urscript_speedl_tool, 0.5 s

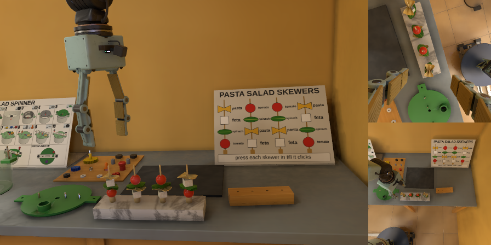R -213 177 766, 0 100 0, -55 0 -84, 99. Base. Camera 404, -1 21 98, 100 6 0

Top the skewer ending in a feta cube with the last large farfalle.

halt
